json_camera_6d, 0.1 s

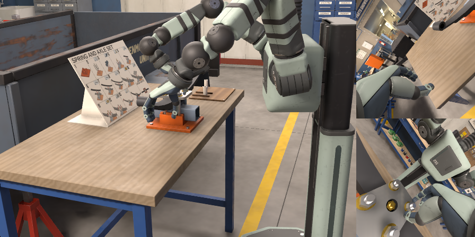R 3 -98 1597, 7 94 33, 97 1 -24, 16, tips 12 19 104, 13 59 105, 5 36 62, -9 34 55. L -37 -2 1164, 3 94 34, 94 9 -33, 40, tips 37 -22 103, 17 -75 105, 6 -75 107, -11 -74 102. Base. Camera 1388, -3 -94 -34
{"right": {"position": [0.003, -0.098, 1.597], "rotation": [0.230, -0.336, 0.913, 0.971, 0.014, -0.240], "gripper": 0.016, "thumb": [0.012, 0.019, 0.104], "index": [0.013, 0.059, 0.105], "middle": [0.005, 0.036, 0.062], "ring": [-0.009, 0.034, 0.055]}, "left": {"position": [-0.037, -0.002, 1.164], "rotation": [0.342, -0.333, 0.879, 0.939, 0.090, -0.332], "gripper": 0.040, "thumb": [0.037, -0.022, 0.103], "index": [0.017, -0.075, 0.105], "middle": [0.006, -0.075, 0.107], "ring": [-0.011, -0.074, 0.102]}, "base": [0.000, 0.000, 0.000]}

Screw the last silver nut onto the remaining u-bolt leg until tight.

{"right": {"position": [0.003, -0.098, 1.596], "rotation": [0.272, -0.335, 0.902, 0.960, 0.028, -0.280], "gripper": 0.011, "thumb": [0.012, 0.024, 0.104], "index": [0.013, 0.054, 0.105], "middle": [0.005, 0.036, 0.062], "ring": [-0.009, 0.034, 0.055]}, "left": {"position": [-0.037, -0.002, 1.164], "rotation": [0.342, -0.331, 0.879, 0.939, 0.090, -0.332], "gripper": 0.040, "thumb": [0.037, -0.022, 0.103], "index": [0.016, -0.074, 0.105], "middle": [0.006, -0.074, 0.107], "ring": [-0.011, -0.075, 0.103]}, "base": [0.000, 0.000, 0.000]}
